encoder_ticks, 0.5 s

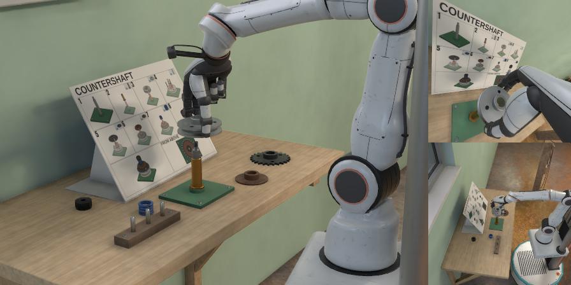R joints 16 -15 120 -45 56 38, 496 -196 187, 1 -1 -100, 59 -81 2, 99, tips 22 6 177, 34 126 178, 9 127 178, -14 60 80, -31 60 72. Torso joints 392. Base. Camera -124 1343 652, 34 -89 -30, -94 -35 -2
2232,1873,3416,1531,2682,2484,99,22,6,177,34,126,178,9,127,178,-14,60,80,-31,60,72,392,0,0,2048

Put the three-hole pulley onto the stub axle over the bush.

2206,1878,3425,1524,2684,2514,85,23,42,174,33,109,177,9,107,176,-14,60,79,-30,59,72,393,0,0,2048
